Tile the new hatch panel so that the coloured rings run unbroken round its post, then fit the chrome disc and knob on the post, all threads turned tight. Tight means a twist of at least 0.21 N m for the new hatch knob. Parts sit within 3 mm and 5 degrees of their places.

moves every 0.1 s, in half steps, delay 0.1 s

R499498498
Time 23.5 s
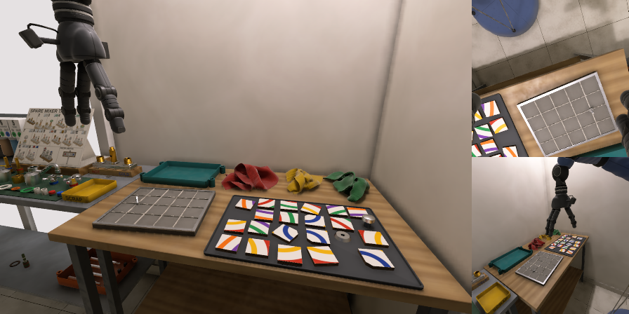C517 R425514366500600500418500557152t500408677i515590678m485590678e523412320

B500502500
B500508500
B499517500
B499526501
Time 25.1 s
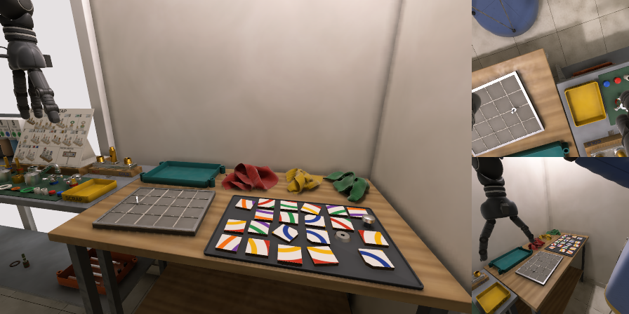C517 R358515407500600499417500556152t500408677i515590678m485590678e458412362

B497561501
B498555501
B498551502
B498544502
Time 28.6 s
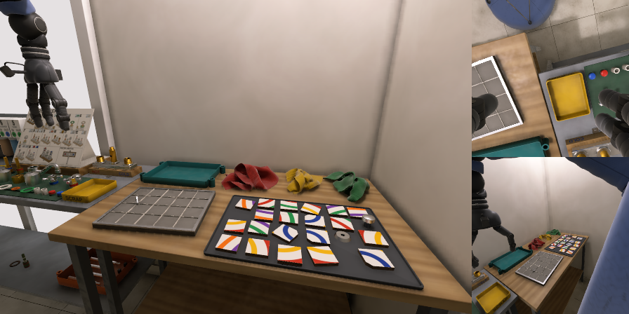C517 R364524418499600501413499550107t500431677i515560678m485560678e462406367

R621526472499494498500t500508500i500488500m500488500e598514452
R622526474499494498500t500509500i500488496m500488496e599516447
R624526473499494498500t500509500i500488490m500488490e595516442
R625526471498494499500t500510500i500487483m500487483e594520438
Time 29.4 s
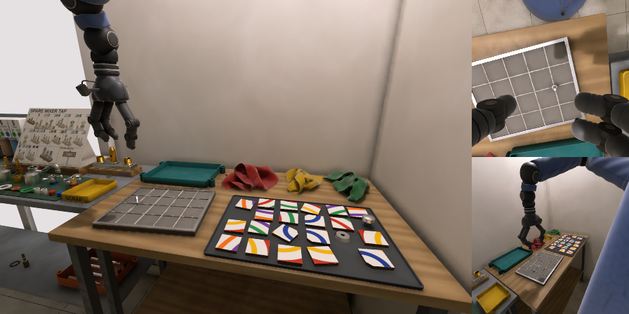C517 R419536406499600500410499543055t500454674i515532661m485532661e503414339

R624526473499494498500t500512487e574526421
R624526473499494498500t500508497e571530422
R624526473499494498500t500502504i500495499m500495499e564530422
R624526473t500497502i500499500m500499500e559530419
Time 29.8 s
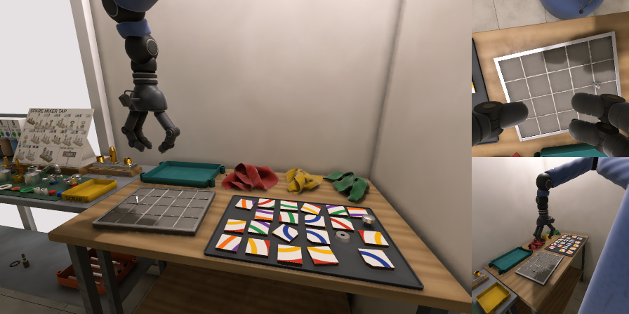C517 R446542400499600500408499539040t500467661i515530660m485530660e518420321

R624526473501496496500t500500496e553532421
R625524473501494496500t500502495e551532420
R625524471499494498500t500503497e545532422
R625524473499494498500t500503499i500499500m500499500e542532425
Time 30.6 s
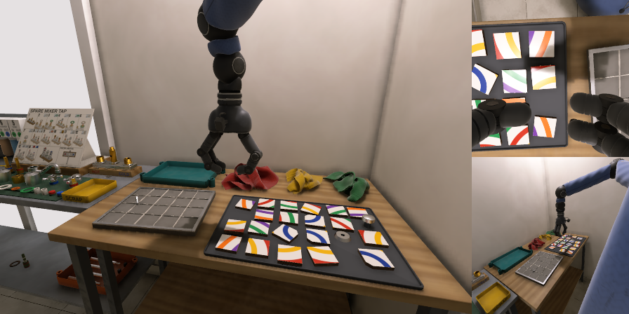C517 R501554387498600500405498531037t500469659i515529660m485529660e537435288

R625524473501494496500e520530448
R624526473501494496500e517530453
R620530474e516532464
R616536475499496498500e514532471
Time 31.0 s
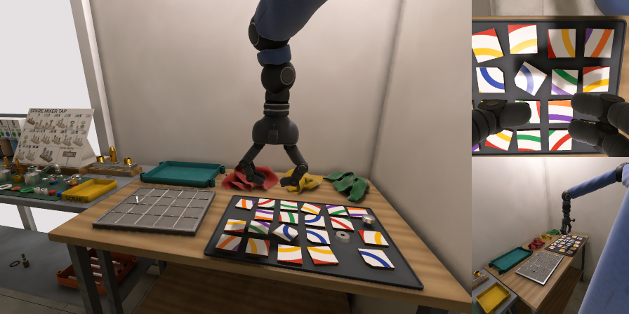C517 R528561382499600500404499527038t500469659i515530660m485530660e541442277

R602536479501496498500e511530482
R583534483501496496500e509526489
R555524490
R532514495e508526498
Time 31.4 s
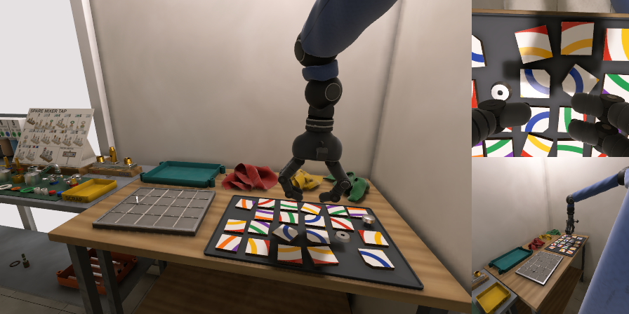C517 R549569377499600500403499524038t500469659i515530660m485530660e542446274

R512504498e506520498
Re503512503
hold
R496496499500500500500
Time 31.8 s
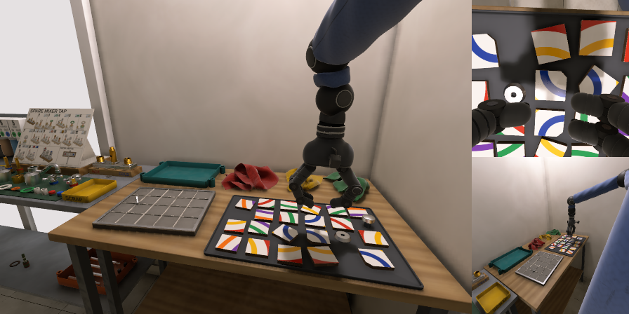C517 R552571376500600500403500524038t500469659i515530660m485530660e543449273

hold
R498500499
R498516499
R498536499500498500500
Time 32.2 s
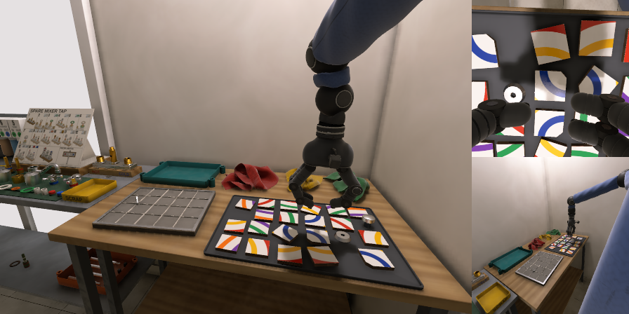C517 R552572376500600500403500524038t500469659i515530660m485530660e543450273

R497548497e510540505
R498550494e513552500
R498536494e510540497
R497518497502498499500e506524498
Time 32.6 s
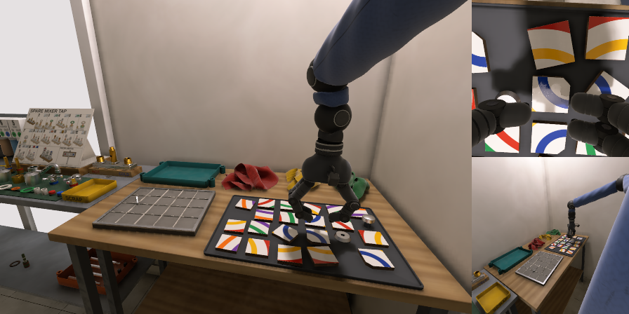C517 R553583375499600500403499523038t500469659i515530660m485530660e545457274

R496504499
hold
hold
hold
hold
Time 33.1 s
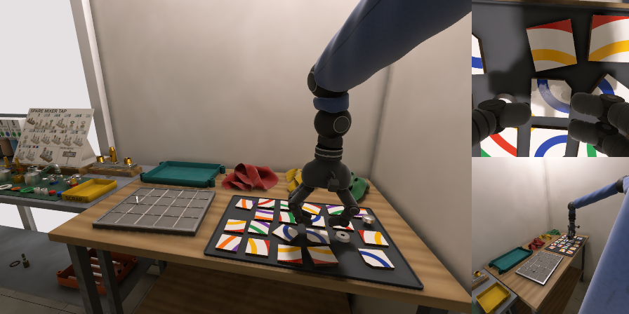C517 R552584375500600501403499522038t500469659i515530660m485530660e546458273

hold
R496494499
R496492499
R496494499
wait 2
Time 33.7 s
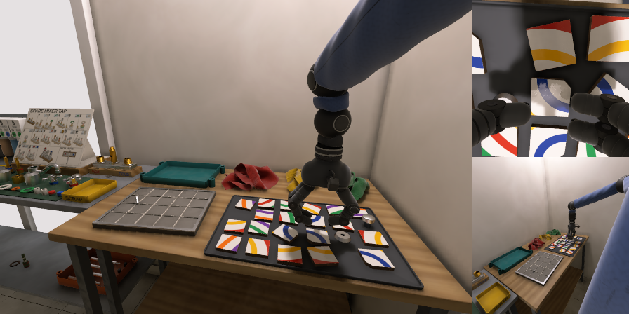C517 R552583375500600501403499522038t500469659i515530660m485530660e546458273

R497502503
R496508507
R498514507
R497518505
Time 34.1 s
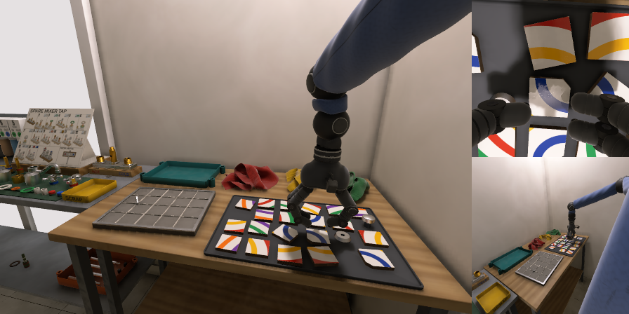C517 R552585377499600500403499522038t500469659i515530660m485530660e546459275

R498520501
R498520501
R498516501
R496510499
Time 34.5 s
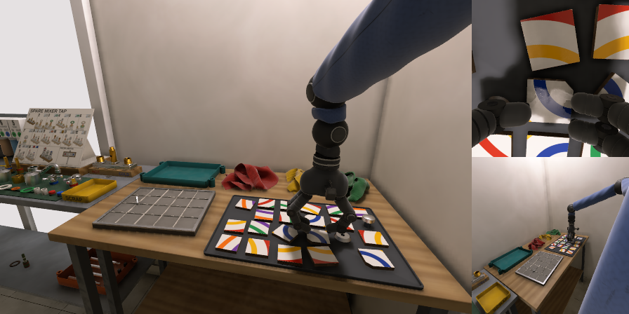C517 R552590377499600500403499522038t500469659i515530660m485530660e546462276

R498502499
R498498499
hold
hold
hold
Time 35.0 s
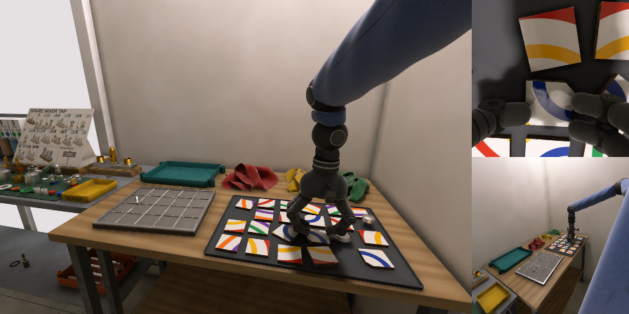C517 R552591377500600501403499522038t500469659i515530660m485530660e546462276

R498498499
R498500499
hold
R498500501
R496500501
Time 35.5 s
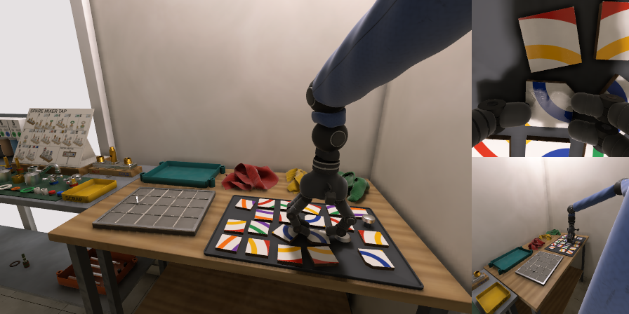C517 R552592377500600501403499522038t500469659i515530660m485530660e546462276

hold
R498500499
hold
R498500499
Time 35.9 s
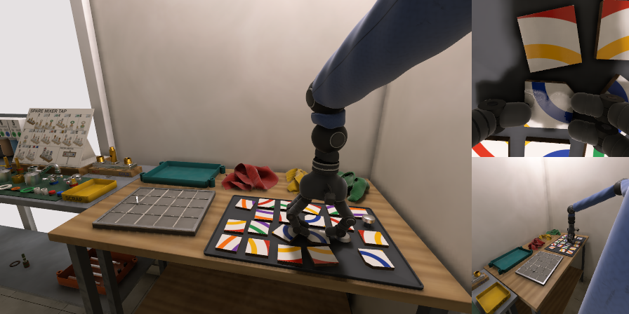C517 R552593377500600501403499522038t500469659i515530660m485530660e546463276

hold
R498500501
R498500501
hold
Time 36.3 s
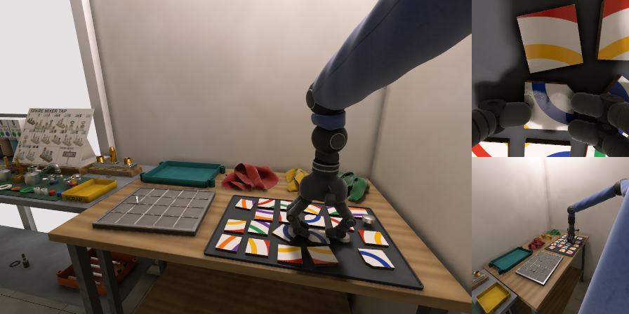C517 R552593377499600501403499522038t500469659i515530660m485530660e546463276

R496498499
R498500499
R498496499
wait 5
R499496502498500499500t500498500i500502500m500502500
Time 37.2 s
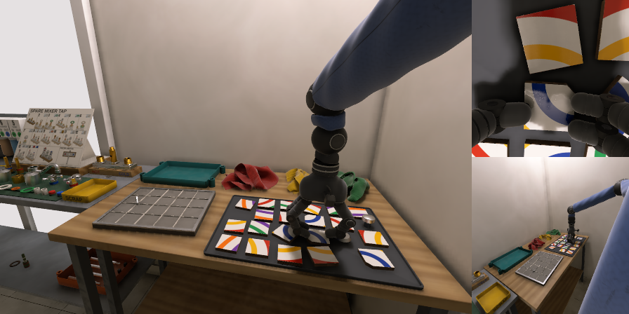C517 R552593377500600501403499522038t500469659i515530660m485530660e546463276

R500494506t500493503i500506503m500506503
Ri500506503
Rt500495502
Rm500503501
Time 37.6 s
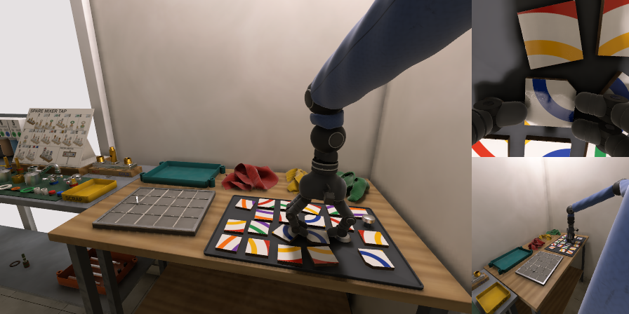C517 R552593378500600499403500522049t500463661i515535662m485535662e546463278

Rm500501500
R498500499
R496502499
hold
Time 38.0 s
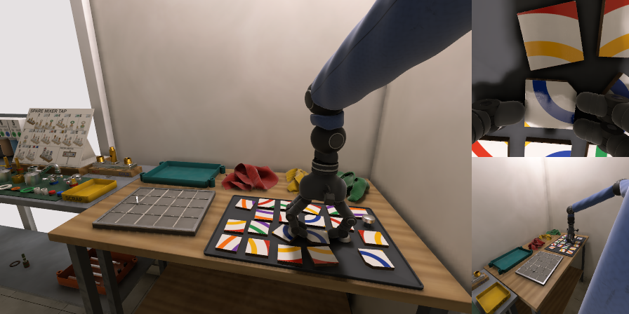C517 R552594377500600499403500522051t500462661i515535663m485536663e546463278

R498498501
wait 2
Rt500505497i500497497m500496497
Rt500506497i500496497
Rt500501499i500496498m500496498
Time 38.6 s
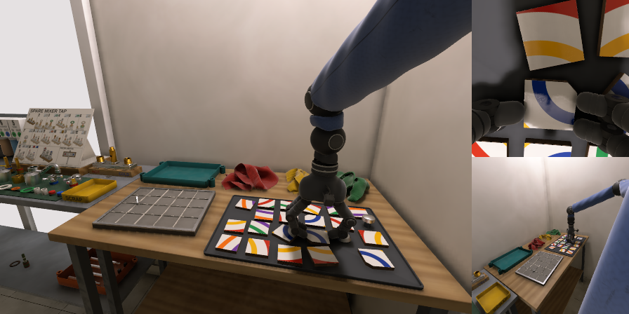C517 R552594378500600499403500522048t500464660i515534661m485534661e546463278

Ri500501501m500501501
Rt500501500i500500501m500500501
hold
Rt500504498i500498498m500497498
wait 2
Ri500498499
Rt500504498i500497499
Rt500505498m500497499
R498492499
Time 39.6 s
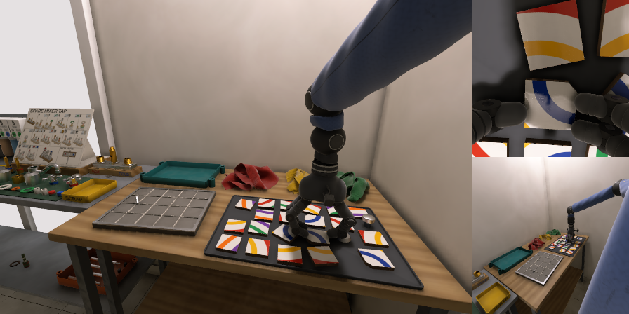C517 R552594378500600499403500522046t500465659i515533660m485533660e546463278

R498482499
R494458502
R489438503
R471434509
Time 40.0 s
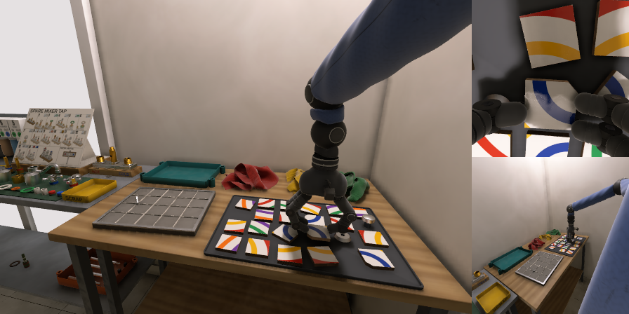C517 R551587378500600500403500522046t500465659i515533660m485533660e546461277

R452442514e493472512
R426458526500498500500e492476528
R408472534e491484540
R389486540498496501500e492494555
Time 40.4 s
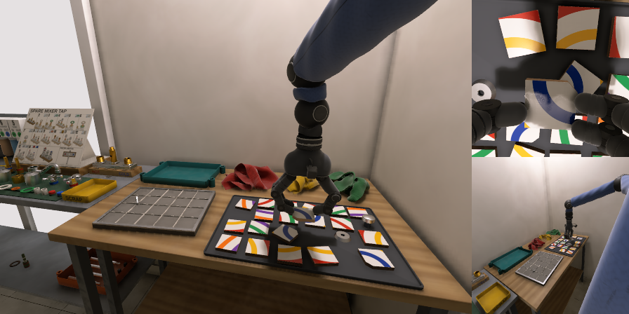C517 R537578383500600500402500521046t500465659i515533660m485533660e544455281

R381492542e490496564
R377498541500498500500e487498569
R379496543501498502500e484498572
R379496541501496502500e481496575
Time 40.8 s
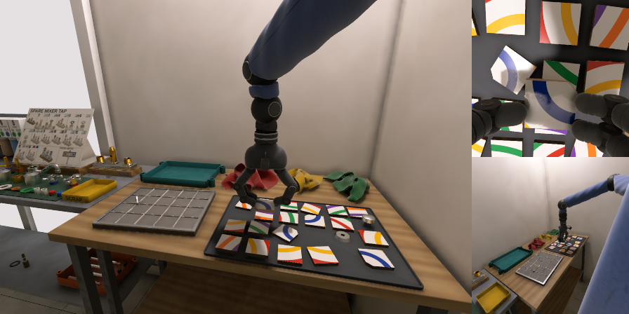C517 R512577392501600499402501520046t500465659i515533660m485533660e541453296

R375496544e476496580
R377498543501498502500e473500583
R377498543501498502500e470504586
R379496543501498502500e464500588
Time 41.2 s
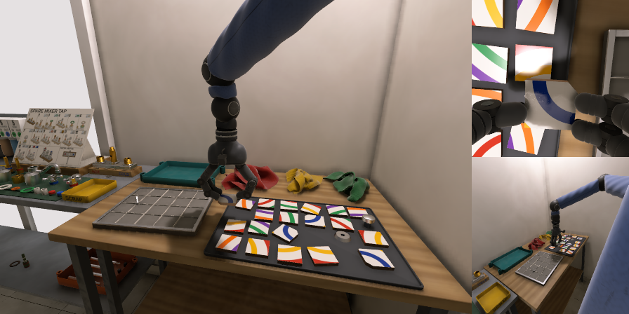C517 R486577402501600499402501518046t500465659i515533660m485533660e535451315

R377496543501496502500e457500592
R377496543e454502591
R379496543500498500500e451508592
R377498543500496500500e446504591
